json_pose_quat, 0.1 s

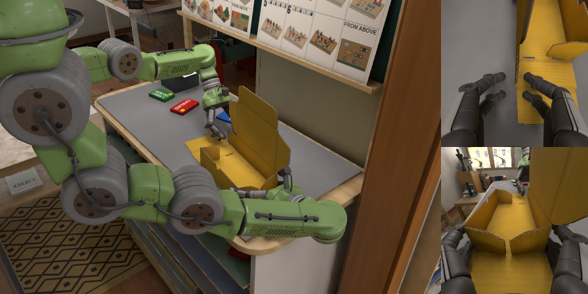R 537 -134 43, 9 96 -28, 100 -9 0, 126, tips 18 -81 140, 18 64 147, -18 60 148, -18 -81 141. L 627 127 39, -8 -59 -80, -99 12 0, 30, tips 19 23 147, 18 -23 147, -18 -23 146, -18 23 147. Base. Camera -8 -737 718, 48 68 -56, 81 -59 -2
{"right": {"position": [0.537, -0.134, 0.043], "rotation": [0.406, -0.591, -0.537, -0.444], "gripper": 0.126, "thumb": [0.018, -0.081, 0.140], "index": [0.018, 0.064, 0.147], "middle": [-0.018, 0.060, 0.148], "ring": [-0.018, -0.081, 0.141]}, "left": {"position": [0.627, 0.127, 0.039], "rotation": [0.238, 0.629, -0.710, 0.208], "gripper": 0.030, "thumb": [0.019, 0.023, 0.147], "index": [0.018, -0.023, 0.147], "middle": [-0.018, -0.023, 0.146], "ring": [-0.018, 0.023, 0.147]}, "base": [0.000, 0.000, 0.000]}

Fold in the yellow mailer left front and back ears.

{"right": {"position": [0.536, -0.134, 0.041], "rotation": [0.407, -0.590, -0.538, -0.444], "thumb": [0.018, -0.080, 0.140], "index": [0.018, 0.063, 0.147], "middle": [-0.018, 0.039, 0.150], "ring": [-0.018, -0.062, 0.147]}, "left": {"position": [0.606, 0.124, 0.039], "rotation": [0.228, 0.631, -0.714, 0.201], "gripper": 0.029, "middle": [-0.018, -0.024, 0.147], "ring": [-0.018, 0.023, 0.146]}}
